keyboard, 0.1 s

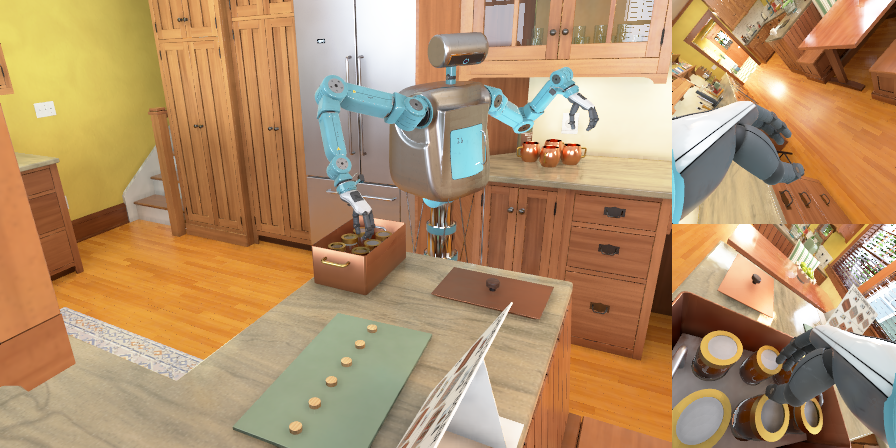R 54 601 1480, 0 100 0, 51 0 -86, 34, tips 15 22 124, 24 72 125, 6 71 125. L 985 413 2054, 0 100 0, -74 0 67, 44, tips 15 -18 124, 24 -76 125, 6 -76 126. Base. Camera 735, -2 36 93, 100 5 0

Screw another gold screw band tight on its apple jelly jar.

R> a12 w6 q7
